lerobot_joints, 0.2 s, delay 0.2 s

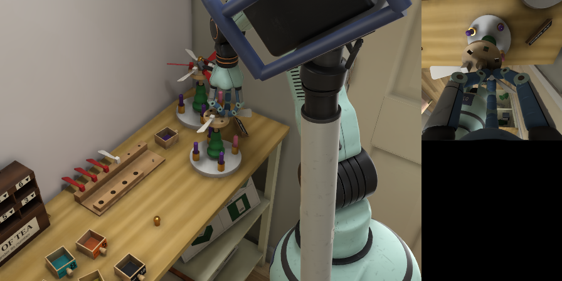R joints 31 20 107 7 51 89, 370 -226 969, -6 6 -100, -57 -82 -1, 7, tips 0 -11 144, 8 6 145, -12 7 145. Torso joints 271. Base. Camera -197 725 1815, 41 -63 -65, -83 -55 1
{"j1.pos": 31.4, "j2.pos": 20.2, "j3.pos": 106.8, "j4.pos": 6.7, "j5.pos": 51.1, "j6.pos": 88.6, "grip.pos": 5, "thumb_x.pos": 0.0, "thumb_y.pos": -10.6, "thumb_z.pos": 144.5, "index_x.pos": 8.4, "index_y.pos": 5.6, "index_z.pos": 144.8, "middle_x.pos": -12.2, "middle_y.pos": 7.2, "middle_z.pos": 145.2, "t1.pos": 271.0, "forward.pos": 0.0, "left.pos": 0.0, "turn_left.pos": 0.0}

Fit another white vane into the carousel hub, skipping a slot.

{"j1.pos": 31.5, "j2.pos": 19.9, "j3.pos": 107.0, "j4.pos": 6.9, "j5.pos": 51.3, "j6.pos": 88.5, "grip.pos": 6, "thumb_x.pos": 0.0, "thumb_y.pos": -12.8, "thumb_z.pos": 144.6, "index_x.pos": 10.5, "index_y.pos": 6.8, "index_z.pos": 145.0, "middle_x.pos": -14.3, "middle_y.pos": 8.3, "middle_z.pos": 145.4, "t1.pos": 270.6, "forward.pos": -0.1, "left.pos": -0.1, "turn_left.pos": 0.0}
